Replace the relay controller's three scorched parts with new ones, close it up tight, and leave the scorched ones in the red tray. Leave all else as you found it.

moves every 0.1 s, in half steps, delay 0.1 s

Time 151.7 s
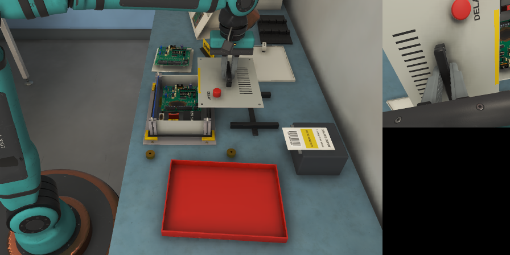C545 R529640441499600500400499501013

R578584501
R547592500
R522586499
R505568498
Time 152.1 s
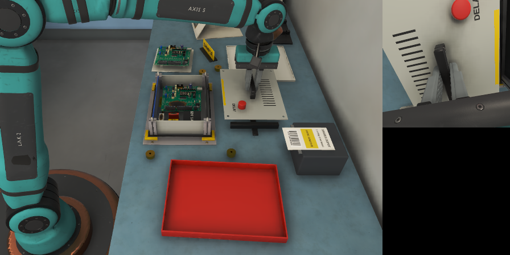C545 R542652441499600500400499501013

R499548497
R496530499
hold
hold
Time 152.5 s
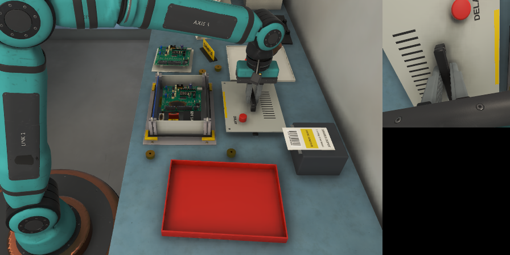C545 R543662441500600500400500501013

hold
hold
R499498497500500500517
hold
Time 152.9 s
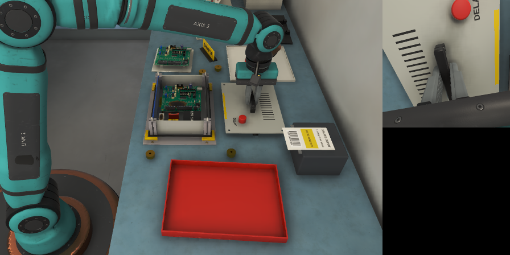C545 R543663441500600500400500501027

hold
R498498499
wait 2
R498464499501504498500
R494430498501512498500
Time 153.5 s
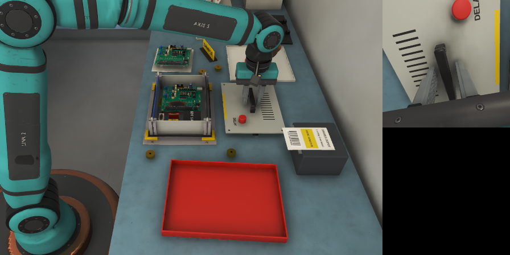C545 R543662441500600500400500501030

R480396497501536498500
R460388494500562500500
R428402489500580500500
R399422485500588500500
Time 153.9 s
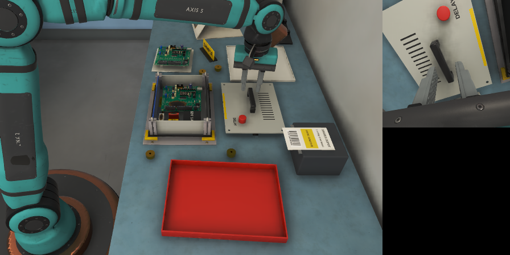C545 R540648440500600500403500523030

R375448480500588500500
R363470480500588500500
R357486478500588500500
R354498479500588500500
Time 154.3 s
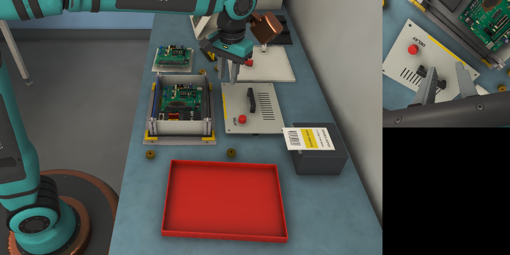C545 R517639437501600500430500572030

R359508479500588500500
R369522480499588502500
R399540485499588502500
R429552489499584502500
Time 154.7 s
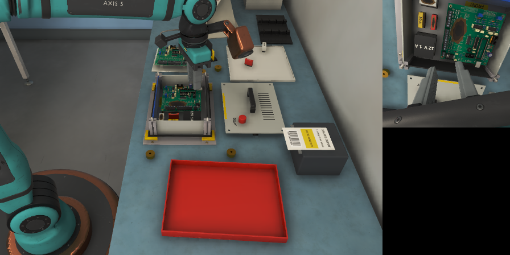C545 R495642434500600500474500597030

R464542493500560500500
R482522498500532500500
hold
R496498499500502500500
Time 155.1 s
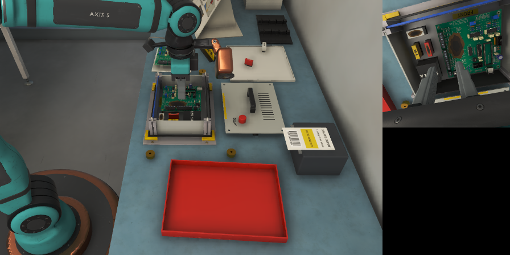C545 R491648433500600500501500600030

hold
hold
R498498499500500500488
hold
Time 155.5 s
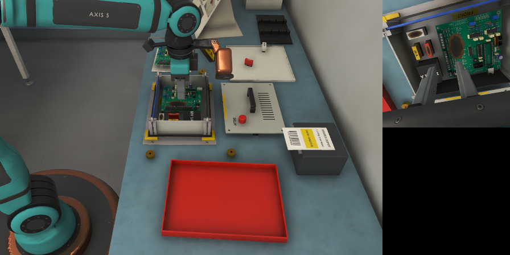C545 R491648433500600500501500600030

hold
hold
R498510499
R498532499
R499554497
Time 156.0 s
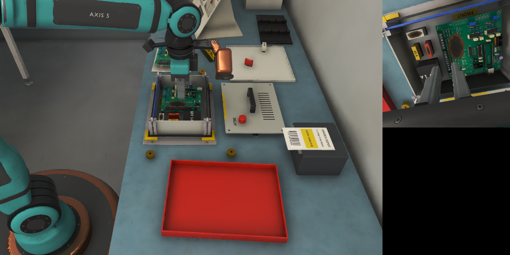C545 R491650433500600500501500600018

R499564497
R499560497
R498550499
R498536499
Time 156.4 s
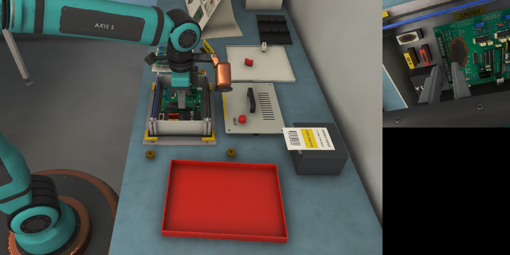C545 R491660433500600500501500600018

hold
hold
hold
hold
R498498499500500500482
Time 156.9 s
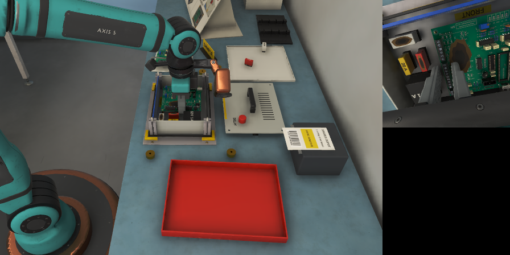C545 R491663433500600500501500600018

hold
hold
hold
R498490499
R498474499
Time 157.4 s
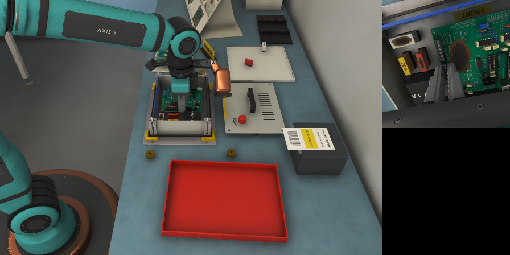C545 R491663433500600499501501600008

R498444499
R498408499
R501382485
R503370463
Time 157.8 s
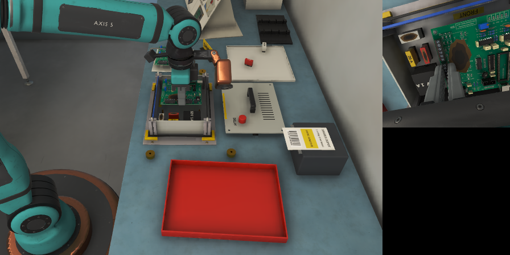C545 R491651433500600499501501600008

R510388425
R516422387500502500500
R520458356
R522482340500504500500
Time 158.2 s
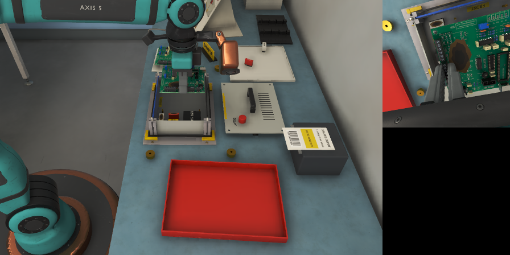C545 R493636418500600500502500600008

R524494334
R525498332
R525502332498502499500
R524504334
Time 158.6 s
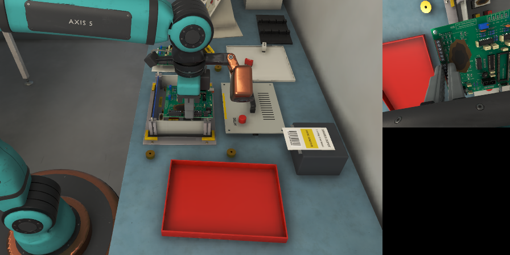C545 R498635391500600501503499600008

R524514339498502499500
R522526346498502499500
R521546359498502499500
R518566375498502499500
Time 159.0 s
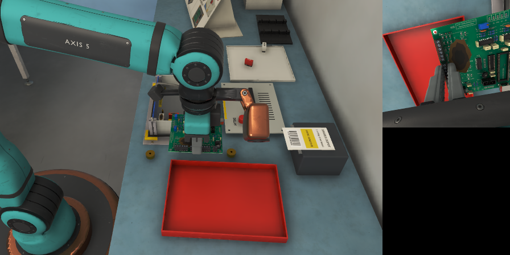C545 R501638368500600501504499600008

R515586399498502499500
R510604427
R505608457498502499500
R501600479
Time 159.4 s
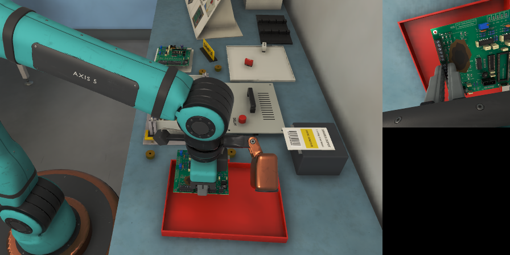C545 R504652352500600500505500600008

R500580494
R498560499
R497538501
hold
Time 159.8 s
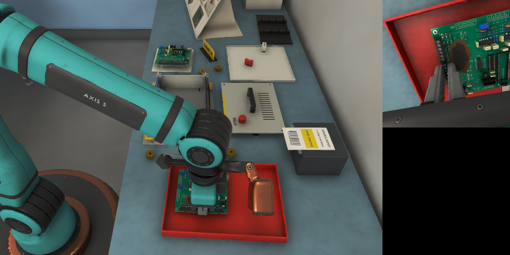C545 R504666350500600500506500600008

R497504501
hold
hold
R499500502500500500515
hold
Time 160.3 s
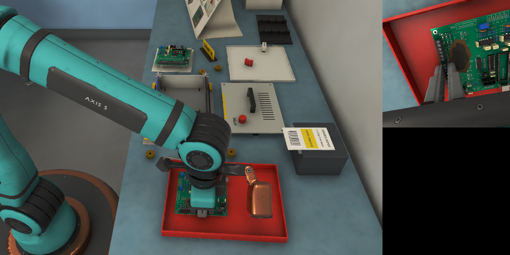C545 R504667350500600500506500600012

hold
R498498499
hold
hold
R499458502
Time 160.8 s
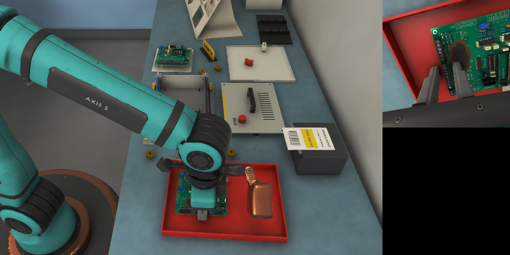C545 R504667350500600500506500600023

R497420508
R494384530
R488380557
R484400596
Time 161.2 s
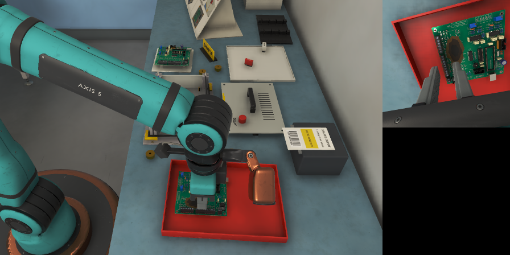C545 R503653354500600500506500600023

R480426625
R476458649
R474478659
R472492664
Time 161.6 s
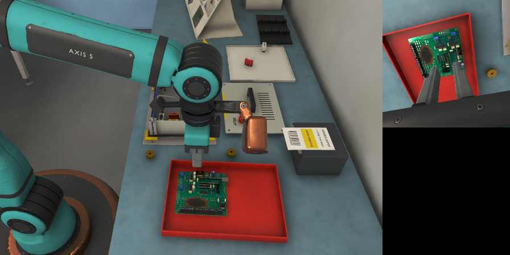C545 R501643372500600499506501600023

R472496666
R472500666
R472500666
R472500664
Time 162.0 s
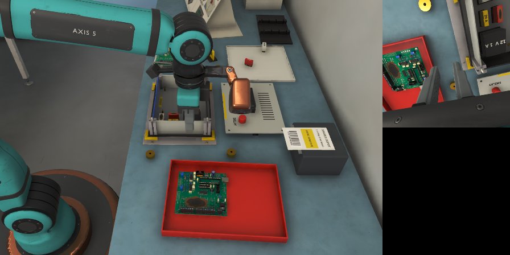C545 R496642400500600499506501600023

R473500667
R473500667
R473502667
R472500666
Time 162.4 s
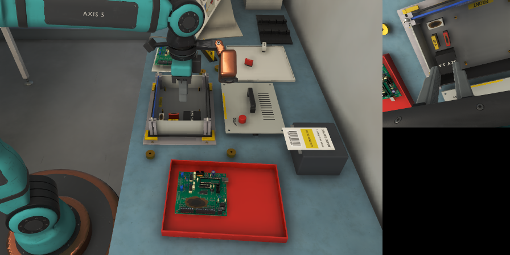C545 R492643430500600499506501600023

R472500666
R473500667
R473500667
R473500667
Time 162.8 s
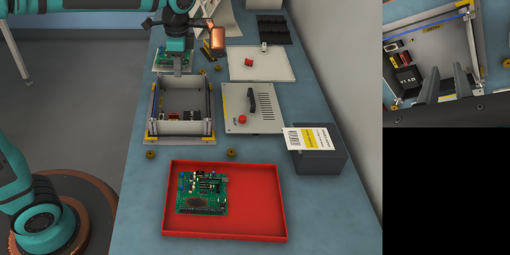C545 R487642457500600499506501600023

R472502664
R474512661
R475526651
R480550618
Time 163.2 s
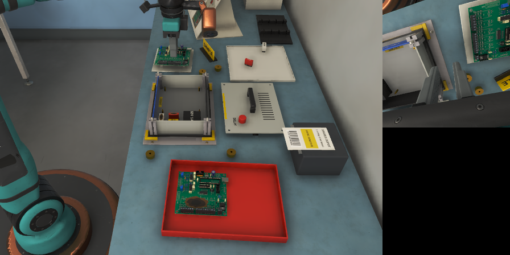C545 R484643481500600499506501600023

R486564580
R492554540
R496530516502502501500
hold
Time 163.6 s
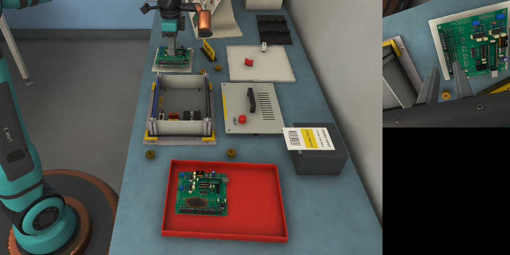C545 R481653495500600499506501600023

hold
hold
R498526499
R496550499
R496564499
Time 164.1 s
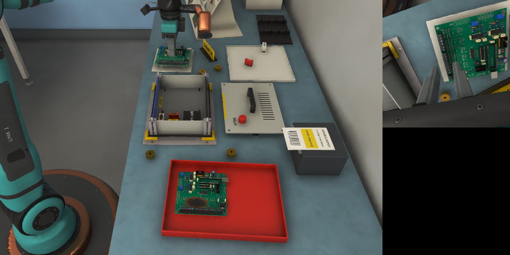C545 R481655495500600500507500600023

R496554499
R496532499
hold
hold
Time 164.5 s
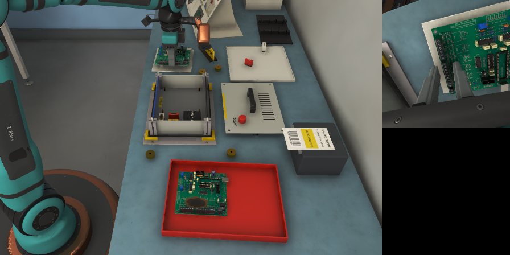C545 R481664495500600499507501600023

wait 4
R499496497
hold
hold
R498496499503500499478
hold
hold
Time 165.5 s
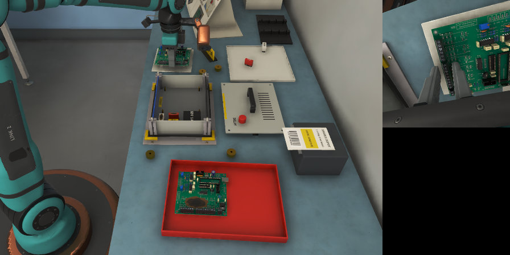C545 R481664495500600500506500600008

R499498497500500500500
R499478497
R499442497
R500402489500498500500
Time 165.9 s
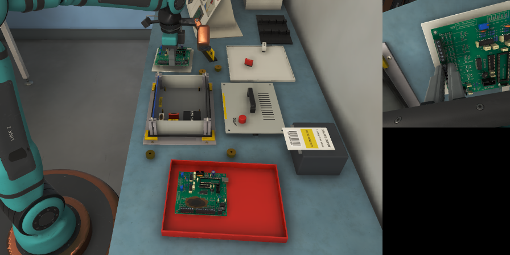C545 R481663495500600500506500600008

R501374473
R505376444
R511390410500498500500
R518420381500496500500
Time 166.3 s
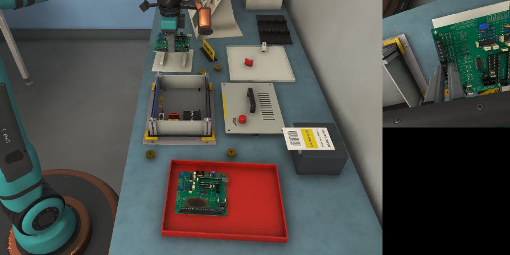C545 R482644490500600500506500600008

R521448359
R521472348500496500500
R521486342
R522496340
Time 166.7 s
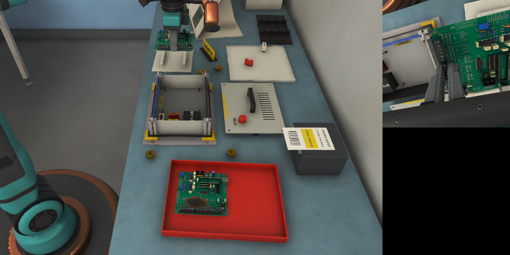C545 R486635467499600501503499600008

R523506342499496497500
R521524354
R517550376498496499500
R511578410498498499500
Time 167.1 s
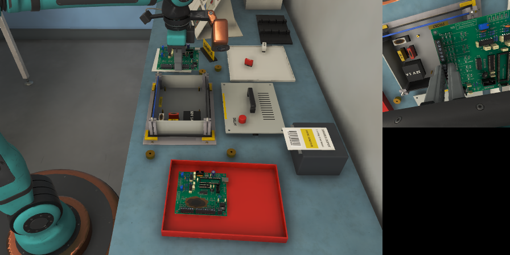C545 R489637442500600501502499600008

R506598447498498499500
R502602477
R500592494
R498566499
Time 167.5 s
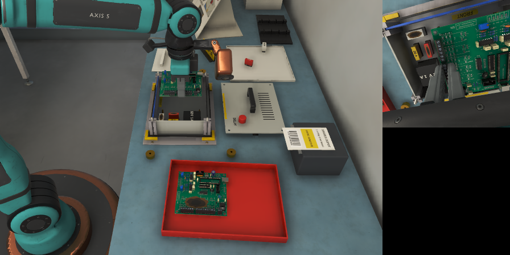C545 R491653433500600500501500600008

R498536499
hold
hold
hold
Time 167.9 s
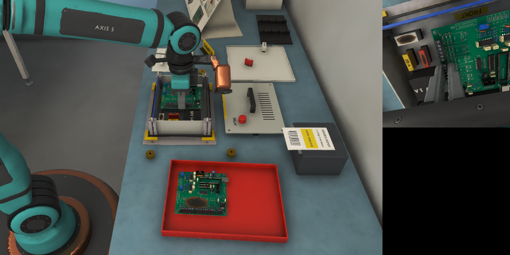C545 R491659433500600500501500600008

R498500499
R497506501
R497510501
R499512502
R498512499
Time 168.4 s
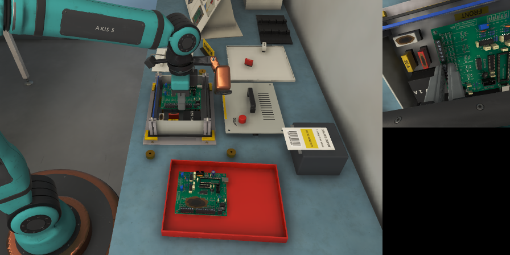C545 R491660433500600500501500600008

R498512499
hold
hold
hold
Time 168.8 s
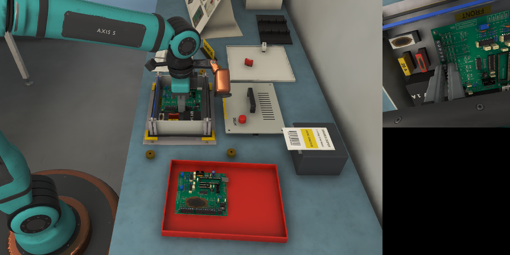C545 R491663433500600500501500600008

R498500499500500500511
hold
hold
hold
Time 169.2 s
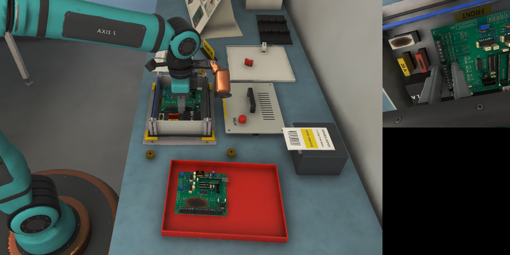C545 R491663433500600500501500600019

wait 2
R498470499
R497442497
R490416488
R480412474
R469434461
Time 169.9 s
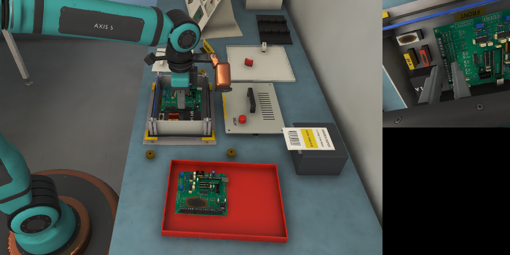C545 R490654433500600500501500600019

R464462453
R471486464
hold
R494498494
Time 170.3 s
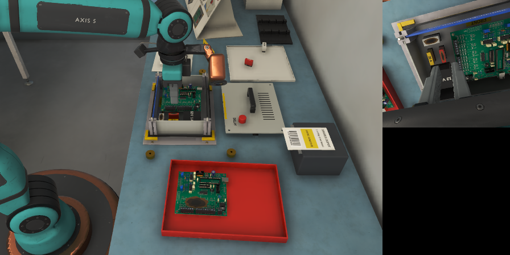C545 R485648426500600500501500600019

hold
hold
hold
R498522499500500500497
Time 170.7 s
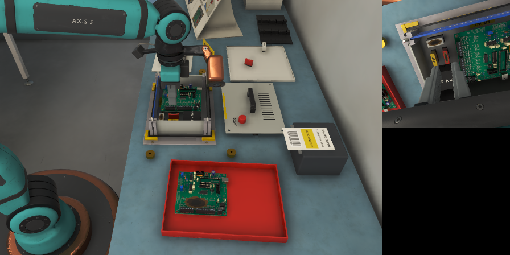C545 R485648426500600500501500600019

R498548499
R498570499
R498572499
R496562499
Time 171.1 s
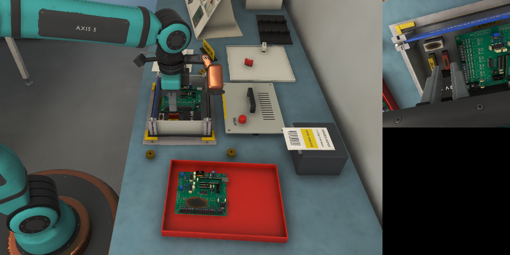C545 R485657426500600500501500600016

R498548499
R498528499
hold
hold
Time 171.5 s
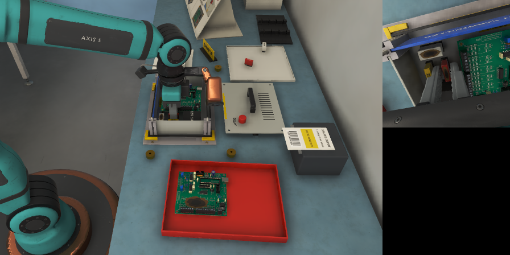C545 R485664426500600500501500600016

hold
R498498499500500500485
hold
hold
hold
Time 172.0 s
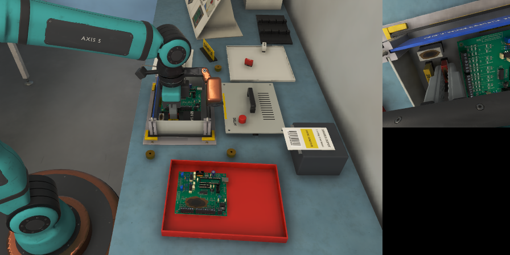C545 R485664426500600500501500600008

hold
R498490499
R498484499
R498482499
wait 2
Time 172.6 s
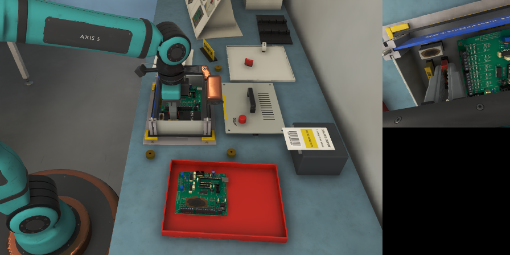C545 R485662426500600500501500600008

hold
R498458499
R501418498
R509380486501504498500
R524372470500508500500
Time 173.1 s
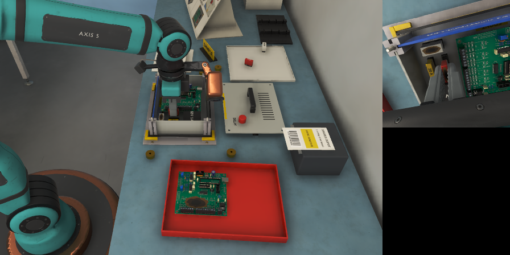C545 R485657426500600500501500600008

R550392439500512500500
R577422411500514500500
R598458389500516500500
R606482377500516500500
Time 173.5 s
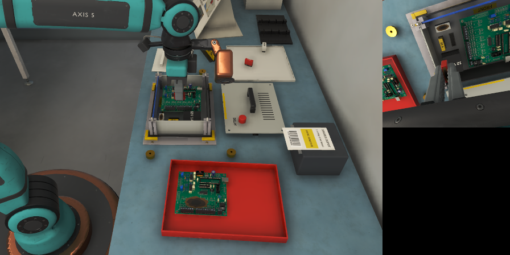C545 R494638416500600501507499600008

R610496372498516499500
R611502370498516499500
R610508372498516499500
R606518377498516499500
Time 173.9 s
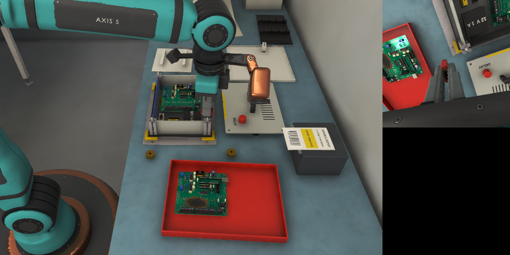C545 R510636398500600501515499599008

R599536385498516499500
R589556396498516499500
R571580415498516499500
R553598436498516499500
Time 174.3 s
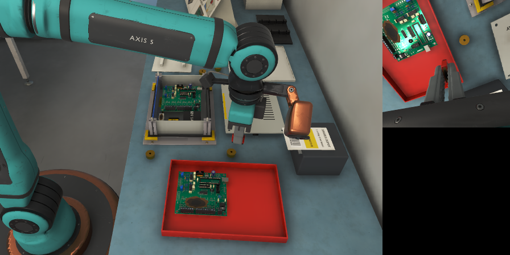C545 R528642377499600501525499597008

R531606460498514499500
R516602480498510499500
R505582493
R499560497
